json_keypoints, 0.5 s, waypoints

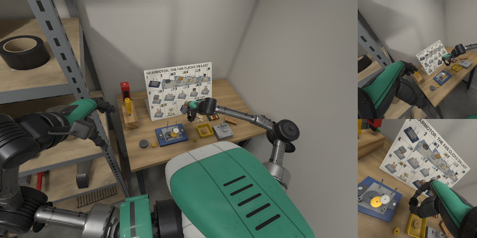R 526 -101 140, 1 -1 -100, 100 6 1, 51, tips 20 30 125, 23 67 127, 4 123 122, -14 121 116, -33 115 95. L 275 253 458, 14 -36 -92, -96 17 -21, 90, tips 15 6 124, 21 -99 125, 4 -100 125, -12 -100 122, -28 -100 105. Base. Camera -24 163 850, 60 -21 -77, -21 -97 11
{"right": {"points": [524.7, -99.3, 259.6, 490.7, -102.7, 139.3, 561.1, -98.6, 139.9], "thumb": [20.4, 29.5, 125.2], "index": [22.5, 66.6, 126.6], "middle": [4.3, 123.5, 121.6], "ring": [-14.1, 121.1, 116.3], "little": [-33.0, 114.7, 94.6]}, "left": {"points": [258.5, 296.1, 568.7, 222.1, 262.1, 446.3, 328.1, 243.1, 469.7], "thumb": [15.3, 5.7, 124.4], "index": [20.8, -99.4, 125.3], "middle": [4.1, -99.6, 125.3], "ring": [-12.4, -100.0, 121.7], "little": [-28.2, -99.8, 104.8]}, "base": [0.0, 0.0, 0.000]}

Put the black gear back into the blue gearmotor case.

{"right": {"points": [512.9, -14.0, 256.7, 494.9, -11.8, 134.8, 548.9, -24.4, 139.3], "thumb": [20.8, 34.9, 124.1], "index": [22.1, 62.8, 125.7], "middle": [4.4, 122.9, 121.5], "ring": [-14.3, 120.4, 116.7], "little": [-33.2, 114.7, 95.3]}, "left": {"points": [259.1, 296.9, 568.4, 222.7, 262.8, 446.1, 328.8, 243.9, 469.5], "thumb": [15.3, 4.8, 124.2], "middle": [4.1, -99.4, 125.3], "ring": [-12.5, -99.8, 121.7], "little": [-28.2, -99.7, 104.9]}, "base": [-0.2, -0.1, 0.000]}
